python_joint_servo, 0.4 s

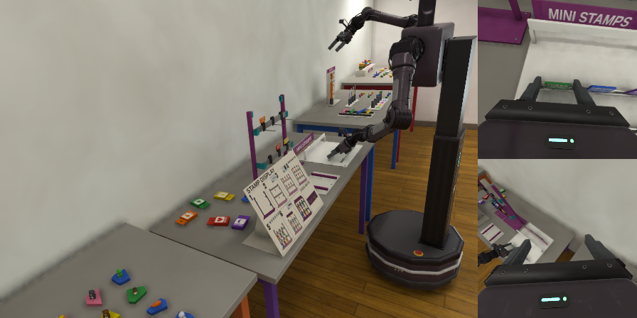R joints 116 60 -94 89 -59 23 83, 628 -224 581, 51 54 -66, 75 -66 4, 110. L joints -11 29 -47 90 37 -28 35, 437 196 28, 76 10 -64, 13 -99 0, 64. Torso joints 846. Base. Camera -366 1824 800, 64 -66 -39, -75 -65 -11
right.servo_j([2.022, 1.046, -1.634, 1.558, -1.036, 0.400, 1.455])
right.gripper.move(0.110)
left.servo_j([-0.186, 0.511, -0.814, 1.574, 0.643, -0.495, 0.607])
left.gripper.move(0.064)
torso.move(0.846)
base.move(0.000, 0.000, 0.000)

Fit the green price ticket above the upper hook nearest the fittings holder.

left.gripper.move(0.050)
